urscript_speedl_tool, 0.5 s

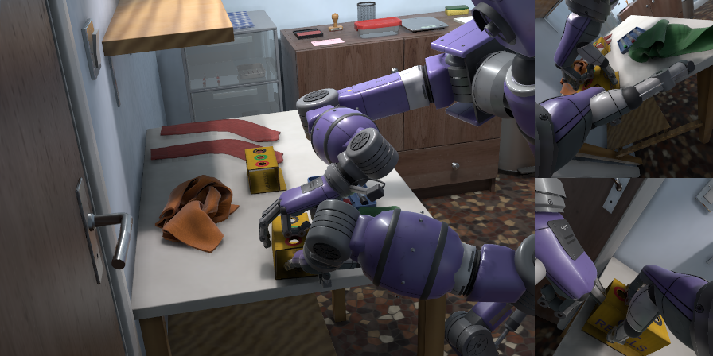R -6 612 998, -26 97 -1, -96 -26 -5, 46, tips 15 0 124, 18 32 69, 4 90 126, -13 92 121. L 40 664 896, -1 100 -2, 28 -2 -96, 65, tips 123 -19 41, 21 -42 64, 5 -157 97, -17 -146 96. Base. Camera 1432, -4 43 90, 100 8 0

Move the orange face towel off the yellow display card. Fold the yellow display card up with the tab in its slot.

speedl(in_tool([0.001, 0.000, -0.001, -0.07, 0.01, 0.00]), a=5) # right
rq_move(126) # right
set_thumb([0.000, 0.000, 0.000]) # right
set_index([0.011, 0.017, 0.007]) # right
set_middle([0.000, 0.000, 0.000]) # right
set_ring([0.002, 0.000, 0.000]) # right
speedl(in_tool([0.000, 0.000, 0.000, 0.00, 0.00, 0.00]), a=5) # left
rq_move(121) # left
set_thumb([0.000, 0.000, 0.000]) # left
set_index([0.000, 0.000, 0.000]) # left
set_middle([-0.002, -0.010, -0.008]) # left
set_ring([-0.002, 0.005, 0.005]) # left
set_base([0.000, 0.000, 0.000])
